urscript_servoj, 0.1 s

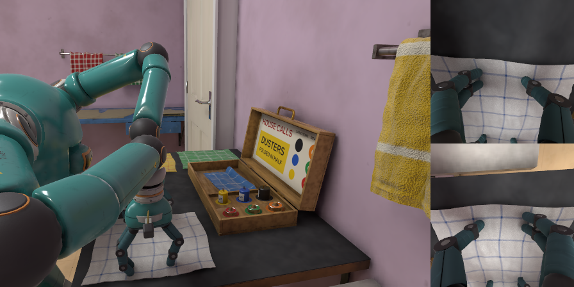R joints 50 86 -26 143 84 -91 -111, 325 -274 17, 0 0 -100, -100 0 0, 64, tips 0 -40 145, 12 42 146, -12 42 146. L joints 144 21 -109 110 -71 51 106, 325 -86 17, 0 0 -100, 100 -1 0, 66, tips 0 42 146, 12 -41 146, -12 -41 146. Torso joints 388. Base. Camera 313 -822 413, 25 94 -25, 97 -25 2
servoj([0.8765, 1.5042, -0.4625, 2.4941, 1.4735, -1.5809, -1.9427]) # right
rq_move(125) # right
set_thumb([0.000, -0.040, 0.145]) # right
set_index([0.012, 0.042, 0.146]) # right
set_middle([-0.012, 0.042, 0.146]) # right
servoj([2.5070, 0.3585, -1.9021, 1.9174, -1.2362, 0.8933, 1.8444]) # left
rq_move(121) # left
set_thumb([0.000, 0.042, 0.146]) # left
set_index([0.012, -0.041, 0.146]) # left
set_middle([-0.012, -0.041, 0.146]) # left
set_torso([0.388])
set_base([0.000, 0.000, 0.0000])

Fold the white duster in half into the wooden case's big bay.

servoj([0.8803, 1.4998, -0.4660, 2.4882, 1.4706, -1.5832, -1.9456]) # right
rq_move(163) # right
set_thumb([0.000, -0.035, 0.145]) # right
set_index([0.012, 0.037, 0.146]) # right
set_middle([-0.012, 0.037, 0.146]) # right
servoj([2.5050, 0.3562, -1.9052, 1.9151, -1.2397, 0.8916, 1.8442]) # left
rq_move(158) # left
set_thumb([0.000, 0.037, 0.145]) # left
set_index([0.012, -0.037, 0.146]) # left
set_middle([-0.012, -0.036, 0.146]) # left
set_base([0.000, 0.000, 0.0001])
